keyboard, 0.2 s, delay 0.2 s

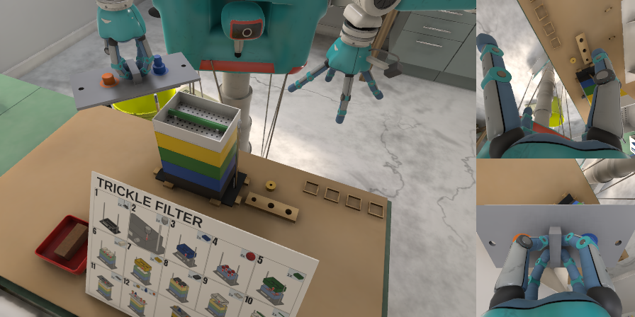R -198 333 512, 1 100 -1, 95 -1 -31, 20, tips 0 -17 123, 16 0 123, 0 16 122, -17 0 122. L 228 369 499, -1 100 -1, -6 -1 -100, 126, tips 0 72 123, 94 0 110, 0 -73 123, -95 0 110. Base. Camera 702, 4 76 65, 100 -5 0

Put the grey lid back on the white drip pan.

R> d45 f3 s6 e18 x15 L> d17 r1 q2
